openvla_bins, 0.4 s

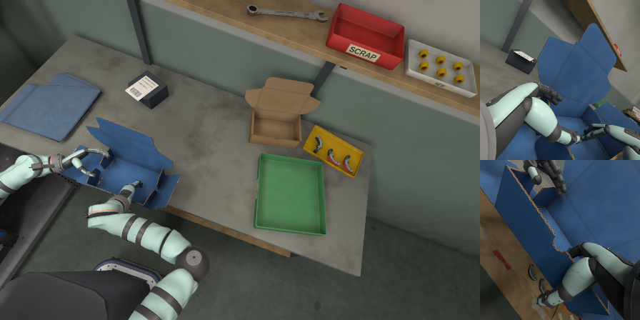R -390 139 865, -8 40 91, 18 -89 41, 78, tips 14 -3 104, 18 86 105, 3 88 105. L -493 18 832, 88 47 11, -39 83 -40, 64, tips 13 -1 104, 18 -77 105, 5 -78 105. Base. Camera 1757, 15 -41 -90

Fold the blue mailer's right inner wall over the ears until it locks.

128 128 128 128 128 128 240 128 128 128 128 128 128 128 126 128 127 129 129 138 131 128 200 128 128 128 128 128 128 128 128 128 128 128 128
